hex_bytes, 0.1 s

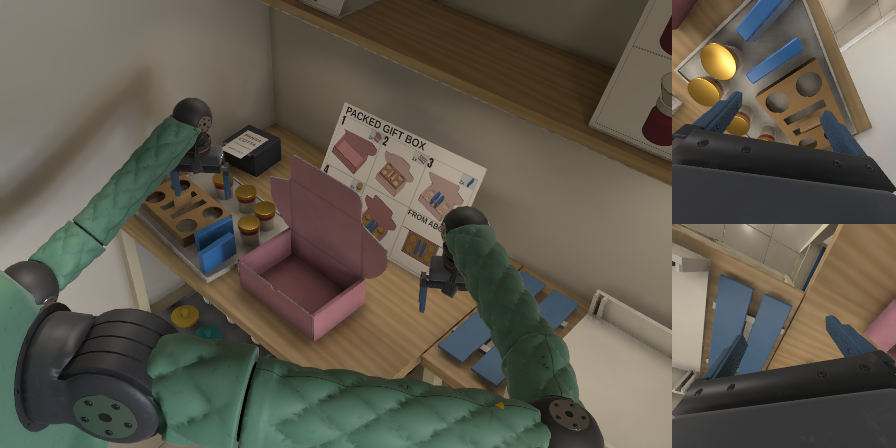R 238 1089 1019, 0 100 0, -99 0 13, 110. L -318 1089 1399, 0 100 0, -100 0 8, 110. Base. Camera 1225, 0 65 76, 100 0 0

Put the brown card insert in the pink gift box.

8048047FB8008008000007B58C880580180B7DD0007D07BF7D6
